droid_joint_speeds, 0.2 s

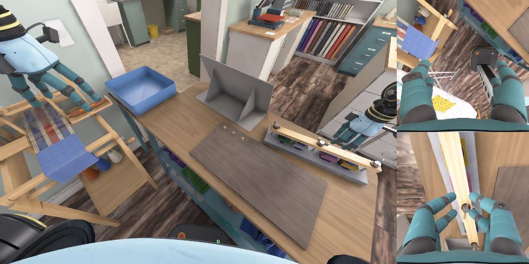R joints 67 69 -61 70 -100 94 36, 493 -516 133, 0 0 -100, -80 60 0, 21, tips 18 -19 131, 19 18 131, -19 19 131, -19 -19 130. L joints 154 76 -121 110 115 -115 125, 362 359 363, 0 0 -100, 0 -100 0, 112, tips 19 66 131, 19 -66 131, -19 -66 131, -19 66 131. Torso joints 703. Base. Camera 128 8 577, 62 7 -78, 11 -99 0

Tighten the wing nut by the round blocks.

[-0.05, 0.19, 0.00, -0.22, 0.08, -0.08, -1.78, 0.95, 0.000, 0.010, -0.001, 0.000, -0.010, -0.006, 0.000, -0.018, -0.001, 0.000, 0.012, -0.001, 0.00, 0.00, 0.00, 0.00, 0.00, 0.00, 0.00, 0.00, 0.000, 0.000, 0.000, 0.000, 0.000, 0.000, 0.000, 0.000, 0.000, 0.000, 0.000, 0.000, 0.000, 0.000, 0.000, 0.00]
